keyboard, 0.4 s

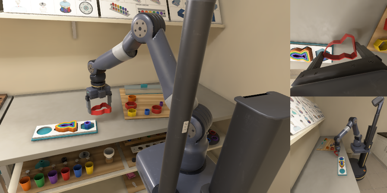R -205 480 821, 1 100 1, 77 -1 63, 102. Base. Camera 558, 3 44 90, 100 -7 0

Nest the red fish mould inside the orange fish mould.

> a93 f1 s74 e15 x1
